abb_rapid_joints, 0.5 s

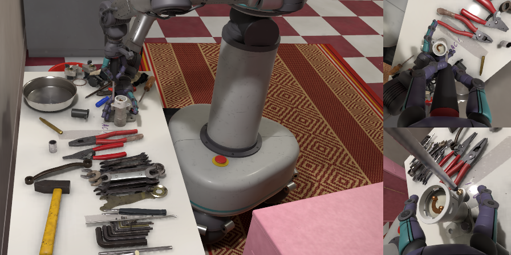R joints 50 11 58 42 28 -34 -25, 335 7 47, 18 85 -50, 79 -42 -44, 83, tips 0 -49 96, 8 48 97, -8 48 97. L joints 86 -3 54 67 -78 -57 -86, 352 -7 157, -1 2 -100, 89 46 0, 7, tips 0 10 95, 8 -5 94, -8 -12 96. Torso joints 16. Camera 475 1153 838, -24 -78 -58, -97 21 11
T_ROB_R: MoveAbsJ [49.9,11.1,57.9,41.6,27.9,-34.3,-24.9], vmax, fine, tool0;
T_ROB_R: g_MoveTo 83.2;
T_ROB_R: Set_thumb [0.0,-48.6,95.9];
T_ROB_R: Set_index [7.6,48.1,97.0];
T_ROB_R: Set_middle [-7.6,48.0,96.7];
T_ROB_L: MoveAbsJ [86.5,-2.9,54.3,66.5,-77.7,-57.4,-86.0], vmax, fine, tool0;
T_ROB_L: g_MoveTo 7.3;
T_ROB_L: Set_thumb [0.0,10.1,95.1];
T_ROB_L: Set_index [7.6,-5.4,94.4];
T_ROB_L: Set_middle [-7.6,-11.6,95.7];
Set_torso [15.6];

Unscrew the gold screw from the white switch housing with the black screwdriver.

T_ROB_R: MoveAbsJ [50.0,11.2,57.9,41.9,27.9,-34.2,-25.0], vmax, fine, tool0;
T_ROB_R: Set_thumb [0.0,-48.1,96.0];
T_ROB_R: Set_index [7.6,48.0,97.0];
T_ROB_R: Set_middle [-7.6,48.0,96.8];
T_ROB_L: MoveAbsJ [85.5,-1.8,56.5,67.3,-81.8,-58.3,-136.1], vmax, fine, tool0;
T_ROB_L: g_MoveTo 0.0;
T_ROB_L: Set_thumb [0.0,-9.7,83.2];
T_ROB_L: Set_index [7.6,2.8,90.4];
T_ROB_L: Set_middle [-7.6,10.6,82.8];
